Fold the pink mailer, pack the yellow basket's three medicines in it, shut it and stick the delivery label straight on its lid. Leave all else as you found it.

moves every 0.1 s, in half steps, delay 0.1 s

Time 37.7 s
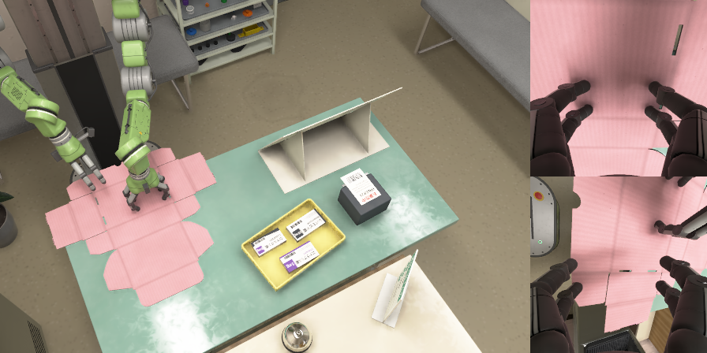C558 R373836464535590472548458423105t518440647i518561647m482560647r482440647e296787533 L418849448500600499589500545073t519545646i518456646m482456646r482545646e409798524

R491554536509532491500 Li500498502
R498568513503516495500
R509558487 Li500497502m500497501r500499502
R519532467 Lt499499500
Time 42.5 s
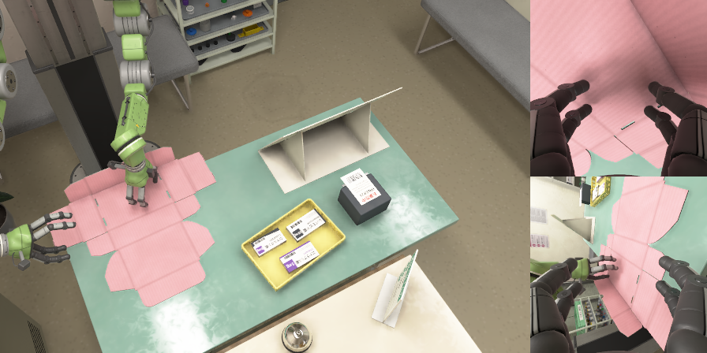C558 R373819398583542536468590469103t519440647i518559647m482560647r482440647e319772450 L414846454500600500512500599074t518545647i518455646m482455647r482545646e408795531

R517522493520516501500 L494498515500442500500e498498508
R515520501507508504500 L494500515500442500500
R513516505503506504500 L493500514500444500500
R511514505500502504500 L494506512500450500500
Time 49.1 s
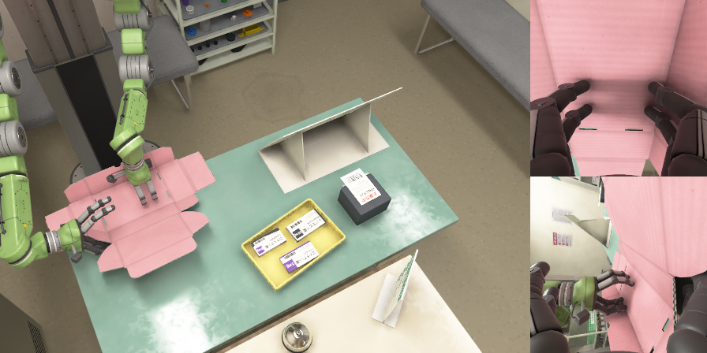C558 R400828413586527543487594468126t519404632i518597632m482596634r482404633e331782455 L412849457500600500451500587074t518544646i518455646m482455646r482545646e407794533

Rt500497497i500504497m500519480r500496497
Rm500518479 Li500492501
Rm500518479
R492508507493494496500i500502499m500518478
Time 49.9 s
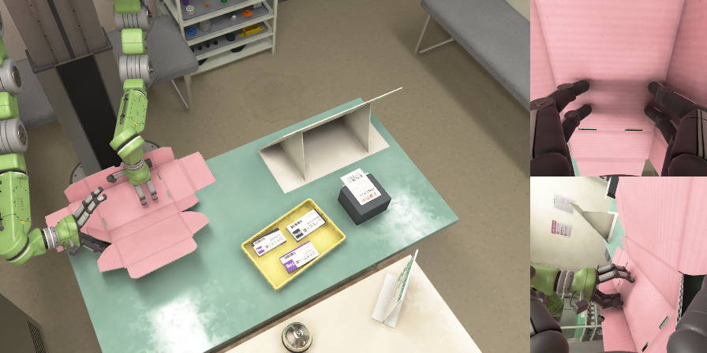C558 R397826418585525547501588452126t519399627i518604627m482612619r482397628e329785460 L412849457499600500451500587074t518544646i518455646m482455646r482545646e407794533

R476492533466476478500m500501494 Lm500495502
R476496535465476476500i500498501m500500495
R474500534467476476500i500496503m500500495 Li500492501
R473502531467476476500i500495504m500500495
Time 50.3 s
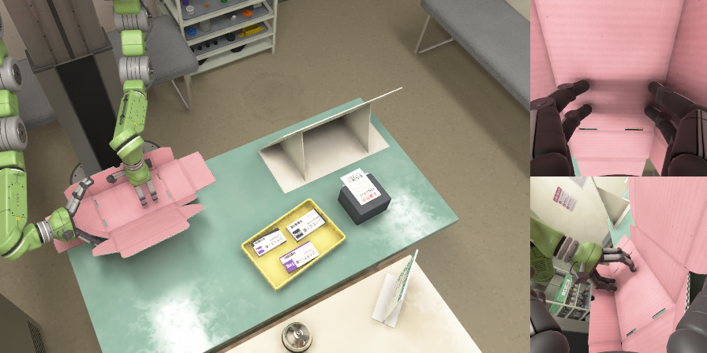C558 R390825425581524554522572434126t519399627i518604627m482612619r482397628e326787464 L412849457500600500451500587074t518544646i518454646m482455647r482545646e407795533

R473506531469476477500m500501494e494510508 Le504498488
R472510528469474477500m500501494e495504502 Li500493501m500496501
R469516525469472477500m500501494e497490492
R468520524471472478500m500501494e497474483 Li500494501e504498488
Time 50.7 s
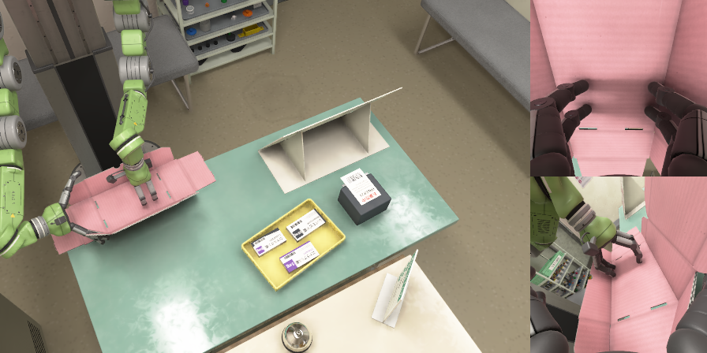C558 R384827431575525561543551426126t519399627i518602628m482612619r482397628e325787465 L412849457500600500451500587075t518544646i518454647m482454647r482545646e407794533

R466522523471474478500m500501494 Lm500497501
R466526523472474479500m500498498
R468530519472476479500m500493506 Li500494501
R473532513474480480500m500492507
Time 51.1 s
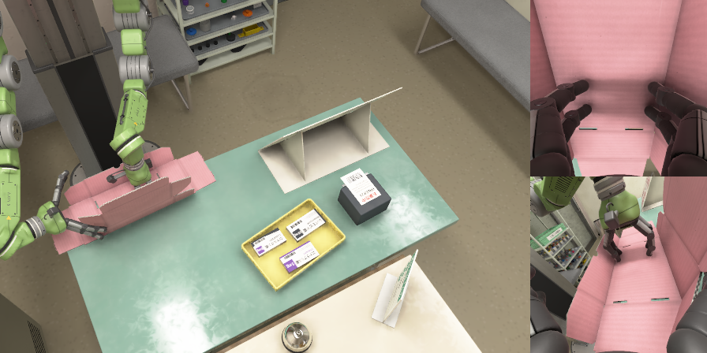C558 R376831436568527569563528427126t519399627i518602628m482610622r482397628e324781461 L412849457500600500451500587075t518544646i518454647m482454646r482545646e407794533

R479534510477484479500m500494505 Li500495501
R483536507479488480500m500497501
R485536503479488480500m500500498
R487536498480488483500m500501496
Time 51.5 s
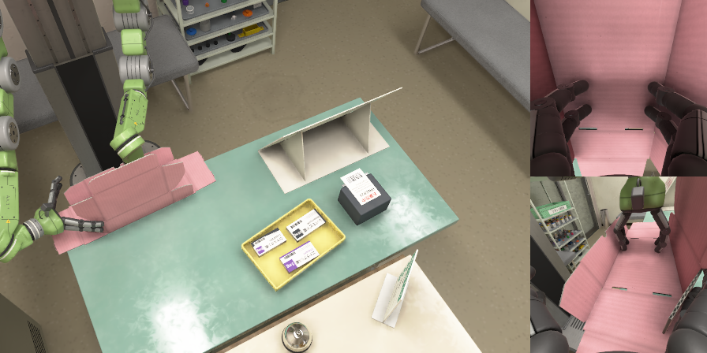C558 R372838438565528570572505431126t519399627i518602629m482600632r482397628e323783460 L413849457500600500451500587075t518544646i518454647m482454646r482545646e407794533

R492536494481490484500m500501495 Li500496501m500498501
R496528495487492486500m500504492
R498516499494496495500m500504494 Lm500498502
Rm500504496
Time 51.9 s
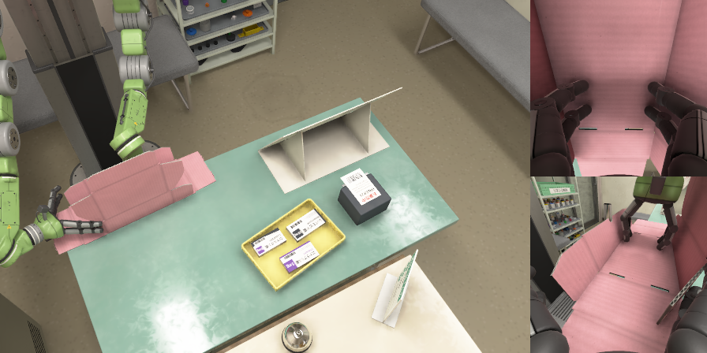C558 R370843436564529571576488436126t519399627i518603628m482600632r482397628e323786457 L413849457500600500451500587074t518544646i518454647m482455646r482545646e407794533

Li500496501
Rt500501501m500502497r500501500
R499502502502506505500t500507506i500498502m500496501r500507505
R495498502502518510500t500512510i500499501m500490504r500513508
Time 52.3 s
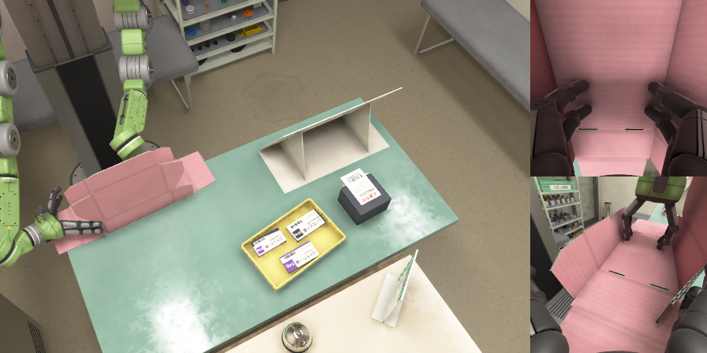C558 R370844436565529570576487436126t519400628i518603628m482598633r482399629e323787459 L413849457500600500451500587074t518544646i518455647m482455647r482545646e407794533

R493494501501524512500t500512510m500491504r500513509 Li500496501
R493492501501526512500t500512509m500507494r500511507
R495492497502524510500t500512508r500510507
R498496495502520510500t500511507r500512507 Lm500498501
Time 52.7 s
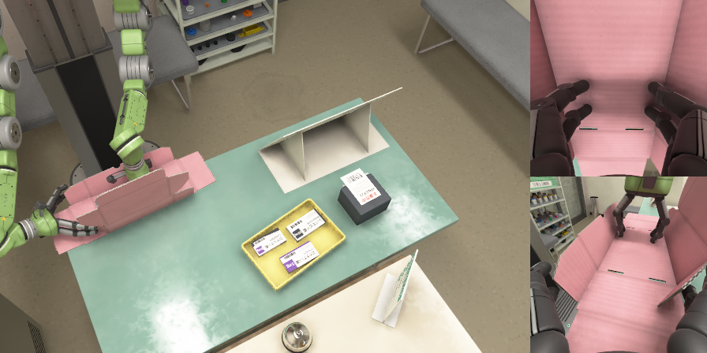C558 R368842436573534559564493424126t519415640i518605627m482596633r482412638e319792471 L413849457500600500451500587074t518544646i518454647m482455647r482545646e407794533

R502498492502516510500t500509505r500513507
R505498491503514508500t500508503r500513505 Li500497500
R505498489503510508500t500494497r500511503
R505498489501506507500r500510501
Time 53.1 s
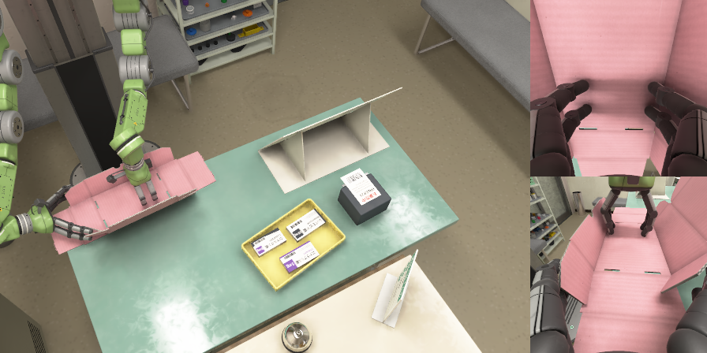C558 R369842434577539550555498417126t519425646i518604627m482601630r482427646e319793475 L412849457500600500451500587074t518544646i518454646m482455646r482545646e407794533

R506498492499502506500r500512500 Li500498501
R505500494497502505500t500499499i500497502m500499501r500501500
R505500494497502505500t500515505i500480513m500481512r500523504
R505500494t500531508i500462520m500461519r500545501
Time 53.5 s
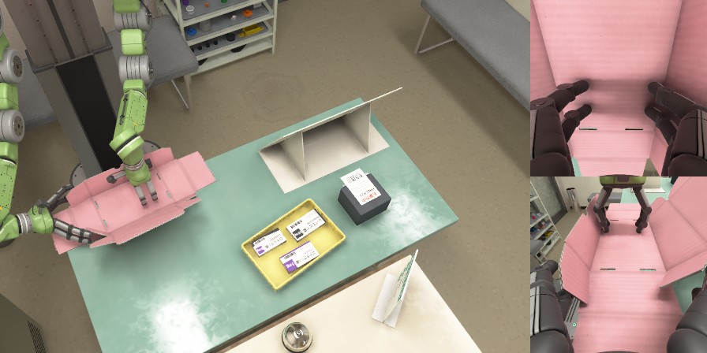C558 R369841433577543548553500415126t519418642i518602628m482600630r482434646e319794476 L413849457500600500451500587074t518544646i518454646m482455646r482545646e407794533

R507500495499502502500t500539507i500449521m500448519r500561495 Li500499501
R509502496t500529503i500454514m500455511r500548492 Lm500499501
R509502496500502500500t500528499i500448505m500451502r500533484
R509500496500502500500t500519496i500466501m500470500r500510492
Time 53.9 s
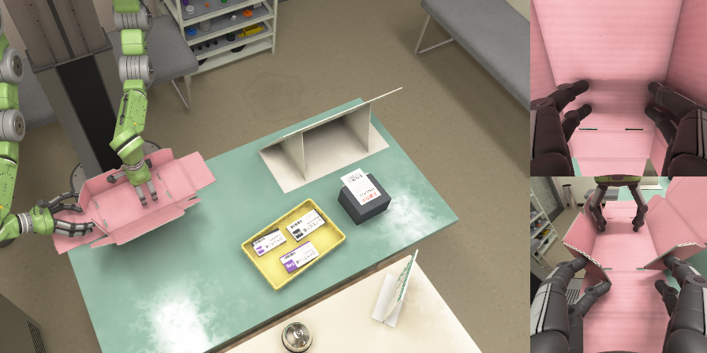C558 R370842432577544547552500415080t518457650i518553650m482547651r482492644e319794476 L413849457500600500451500587074t518544646i518454646m482455646r482545646e407794533

R511500497t500513496i500477500r500495499 Lm500499502
R510500498500504500500t500486496i500515495m500518496r500453510 Lr500499501
R510500498t500477497i500521496m500523496r500455509 Li500499502
R507502499t500476498 Lm500499502
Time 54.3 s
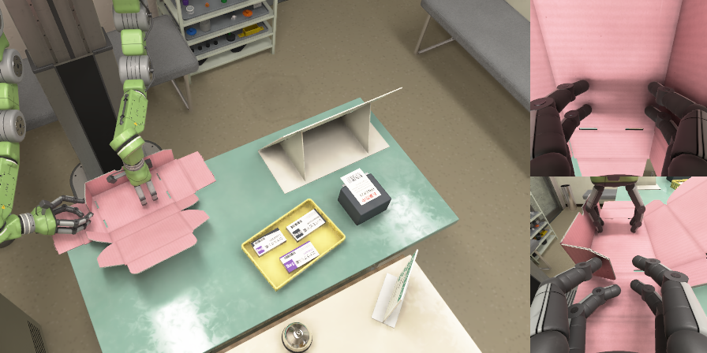C558 R372841431578544545551500414054t518463646i518533649m482532649r482477645e320794477 L413849457500600500451500587074t518544646i518455646m482455646r482545647e407794533

R504502500t500484498r500485500 Li500500501r500499500
Rm500506499e501476498
Rt500497500m500504500
Rt500501501m500504500
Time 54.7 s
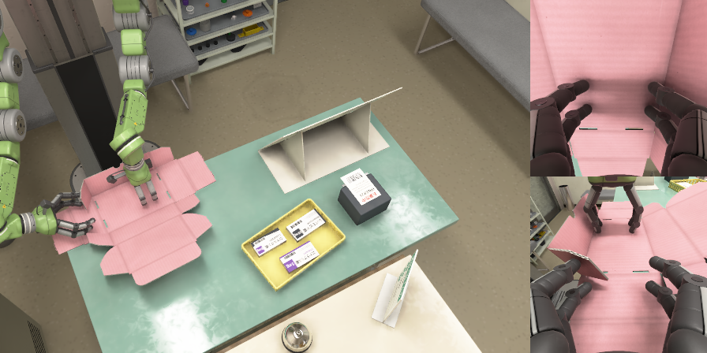C558 R372841431578544545550500414088t518443644i518547647m482546646r482453647e320793476 L413849457500600500451500587074t518544646i518455647m482455647r482545647e407794533

Rt500504502 Lm500499501
Rt500505502m500503500 L503500499500500500500
Rt500506502
Rt500506501m500501500
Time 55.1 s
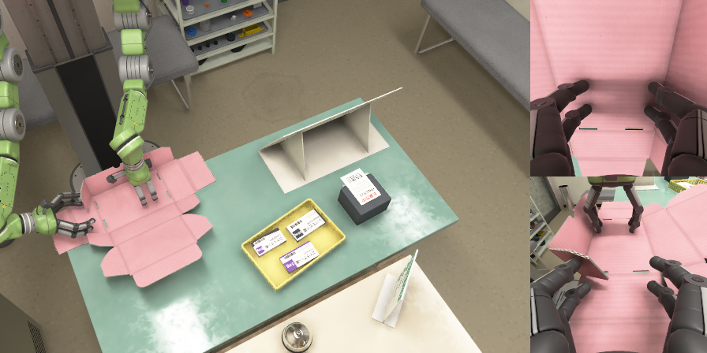C558 R372842431578544545550500414085t518446646i518548647m482549647r482453647e320793476 L413849457501600499450502587074t518544646i518454647m482454647r482544647e407795534

Rt500506501m500498500 L499502502i500501499m500501499
Rt500505500 Lm500501499
Rt500504500 L499502506
R505500507t500503500 L499512511504502505500r500501500
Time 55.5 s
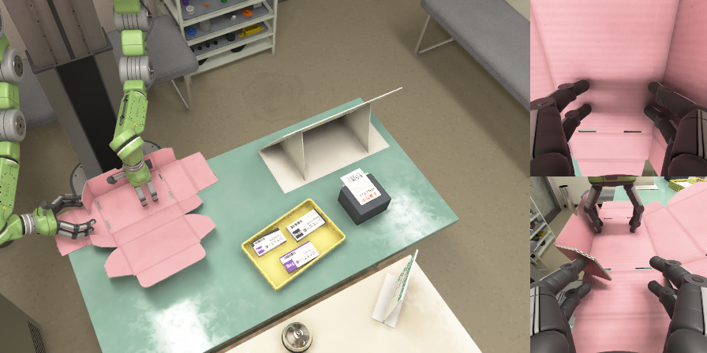C558 R373842431578544545550500414079t518452647i518548647m482548647r482453647e320793477 L413849456500600500451500587073t518544646i518455647m482455647r482544647e407794533

R513500509 L499526515510504507500m500501500
R519500512500502500500t500501500 L498530517511504505500
R519502512 Li500501501
R519504512t500499500 L497530514509502505500m500504502
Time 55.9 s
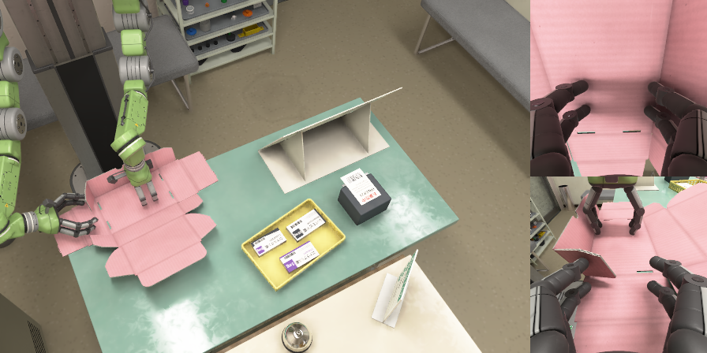C558 R375842433578544545550500413077t518455647i518548647m482548647r482453647e321794479 L413849457499600501452498588076t518544646i518453645m482452645r482545647e408794533

R523502512 Li500504502m500505502
R528504515 Lm500506502
R533504519t500499500 Li500505502
R538504522t500499500 Lm500507502
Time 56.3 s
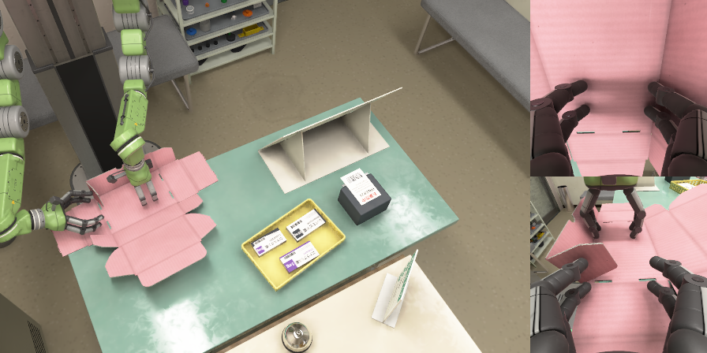C558 R380842435578544545550500413078t518454647i518548647m482548647r482453647e322795481 L413849457499600501452499588076t518544646i518453646m482452646r482545647e408794533

R540502523 Li500505502
R538504522 Li500506502m500508502
R534504517t500499500
R529504517 Li500506502m500508502
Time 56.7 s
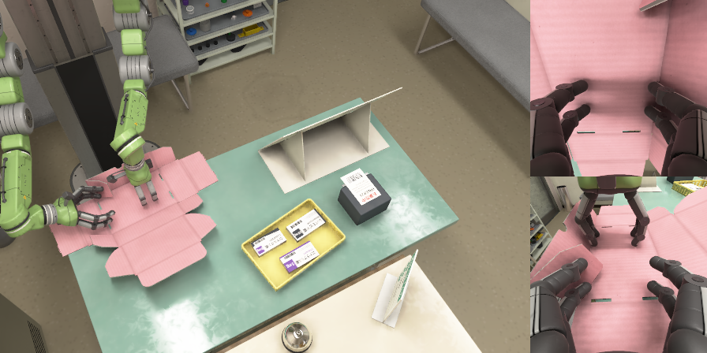C558 R387843440578544545550500413079t518453647i518548647m482548647r482453647e324796485 L413849457499600500452499588075t518544646i518453646m482453646r482545647e408794533

R526504515 Li500507502m500509502
R517502511
hold
Li500507501m500509501
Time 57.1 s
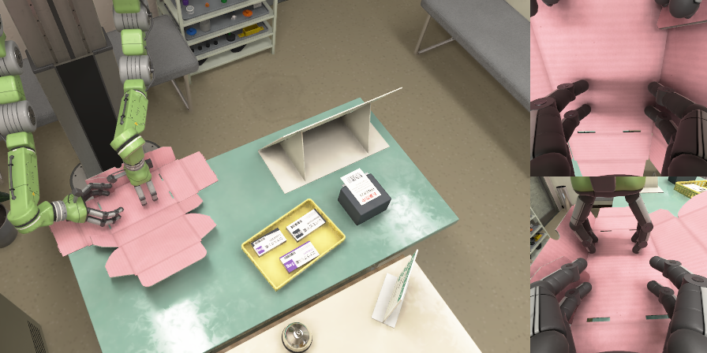C558 R392843442578544545550500413079t518453647i518548647m482548647r482453647e324797486 L413849457499600500452500588075t518544646i518454647m482454647r482545647e408794533

Rr500498500
Lm500510501
hold
R502502501 Li500507501
hold
Li500507500m500510501
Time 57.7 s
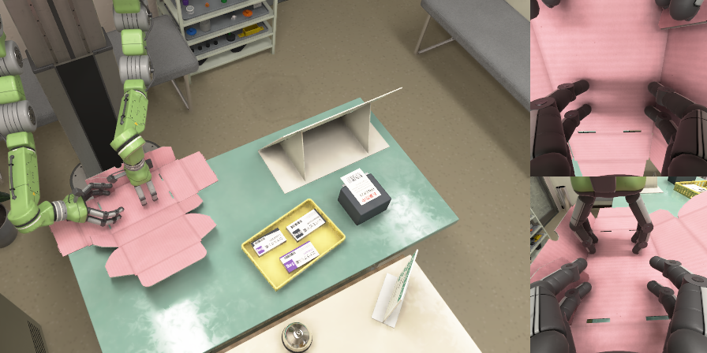C558 R392844442578544545550500413079t518453647i518548647m482548647r482453647e324797486 L413849457499600500452500588074t518544646i518454647m482454647r482545647e408794533

R502500501
Li500508500
Lm500511501
R497498496t500504500i500496500m500495500r500504500
R489498486499498502500t500509500i500490500m500490500r500510500
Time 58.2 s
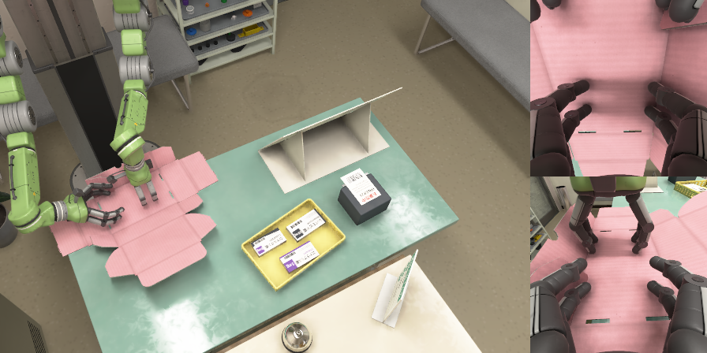C558 R392844442578544545550500413078t518453647i518547647m482547647r482453647e324797486 L413849457499600500452500588074t518544646i518455646m482454646r482545647e408794533

R480496474499496502500t500511500i500488500m500488500r500512500
R474494467t500502500i500496500m500495500r500504500
R471492465500498500500t500513498i500480497m500479497r500520497
R467492463t500526493i500463488m500463488r500537488 Lm500511501
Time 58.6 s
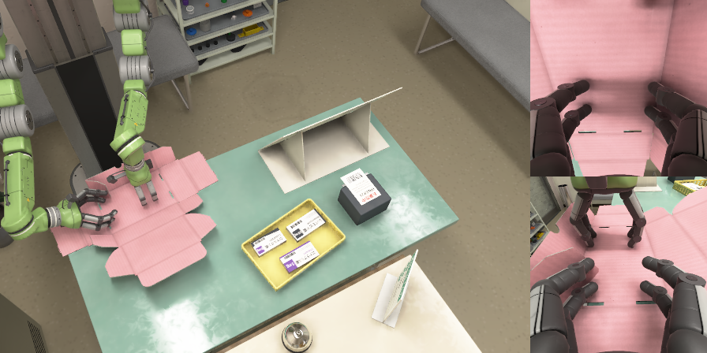C558 R387843436577544546552500414057t518463647i518536646m482535646r482465646e324794479 L413849457500600500452499588074t518544646i518455646m482455646r482545647e408794533

R467490459504506505500t500531490i500458484m500458484r500542484
R474488453514518512500t500492502i500512503m500513503r500487503
R483486453524526519500
R493484456532534525500i500530509
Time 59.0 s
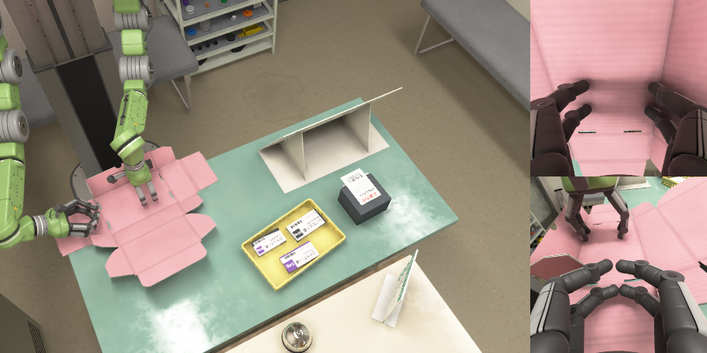C558 R381840426578545543542512410033t518472645i518522645m482522645r482477645e323791473 L413849457500600500452499588074t518544646i518455646m482455646r482545647e408794533

R499484457535538529500m500513502
R500484460535538529500
R502486461533538528500m500502500 Lm500512501
R503488459534540526500 Li500508501
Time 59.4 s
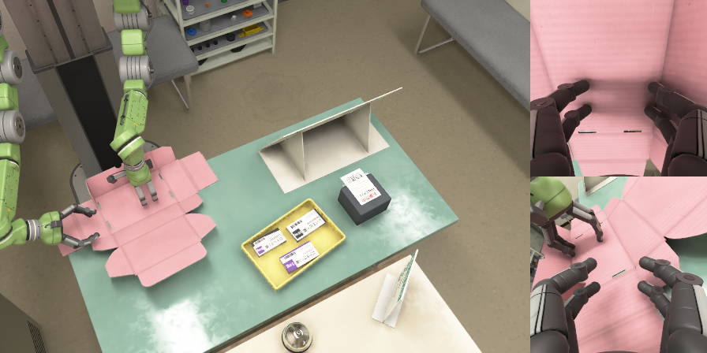C558 R381837417579552533511541409053t518465647i518534646m482534647r482465647e323787470 L413849457500600500452499588074t518544646i518455646m482455646r482545647e408794533

R507488456536540527500
R509490455535538529500
R513492453533538528500
R516496452533540528500e514480469
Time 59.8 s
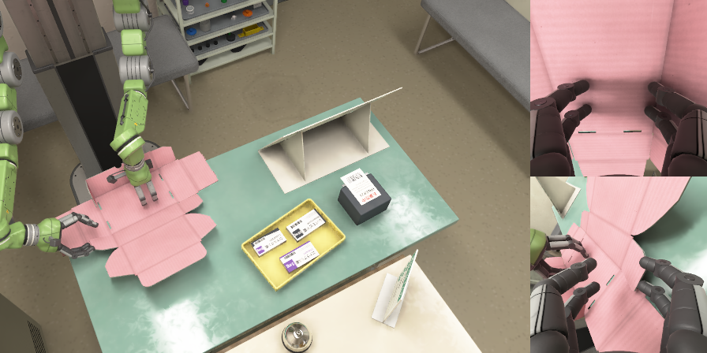C558 R383836407576560526477561424053t518465647i518535646m482535647r482465647e324783465 L413849457499600500452500588074t518544646i518455647m482454646r482545647e408794533

R517504453532536525500e516478465
R521516459526530520500e518482460 Le502502492
R524526470517520515500 Lm500513501
R529528488507510508500
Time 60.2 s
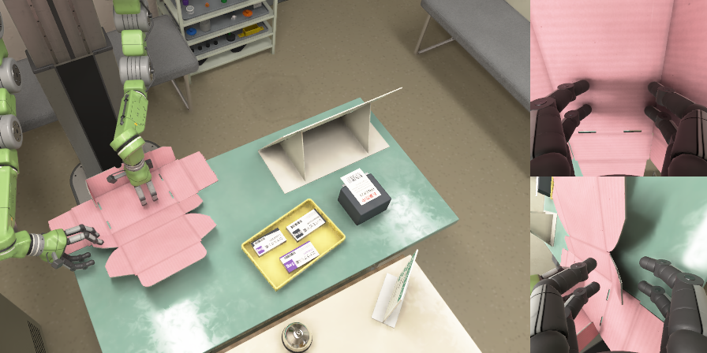C558 R387839398571566523453569445053t518465647i518535646m482535647r482465647e328778457 L413849457499600500452500588074t518544646i518455647m482454646r482545647e408794533

R533520506
R535508520
R528494528
R512480533
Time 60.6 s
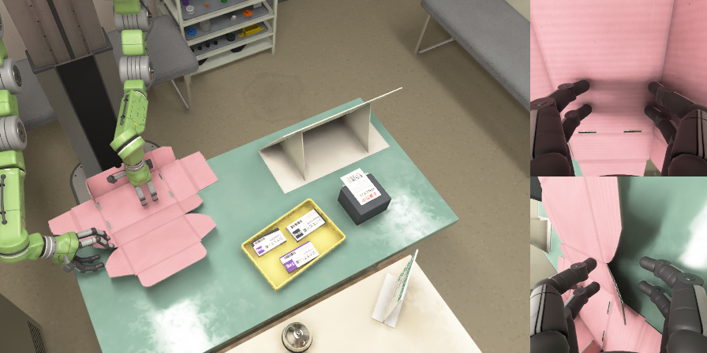C558 R393841401571567522452569446053t518465647i518535646m482535647r482465647e331780460 L413849457499600500452500588074t518544646i518455647m482455646r482545647e407794533

R500470536
R498464539
R506464541 Lm500513501
R520468540
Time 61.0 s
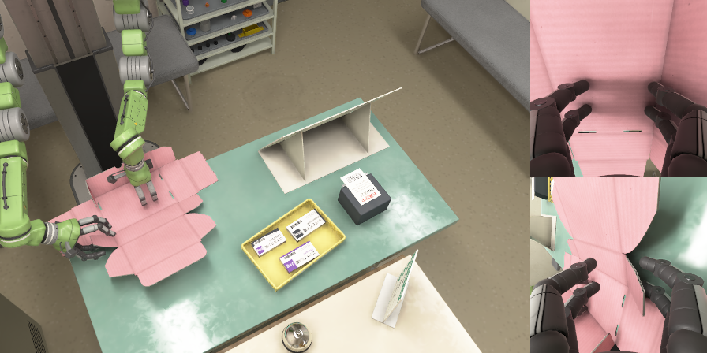C558 R393834408571567521451568445053t518465647i518535646m482535647r482465647e329781469 L413849457499600500452500588074t518544646i518455647m482454647r482545647e408794533

R534476535
R544486532 Lm500514500
R549496527 Li500509500
R553504523
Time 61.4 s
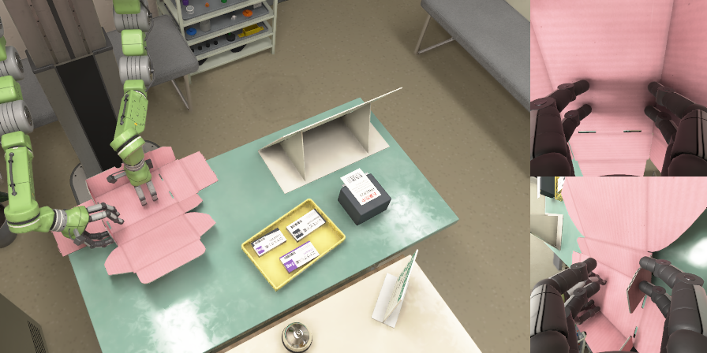C558 R401831415571567522452568445053t518465647i518535646m482536647r482465647e331782474 L413849457499600500452500588074t518544646i518455647m482455646r482545647e408794533

R550512517m500498500
R542518510
R535522507 Lm500514501
R529524506m500498500
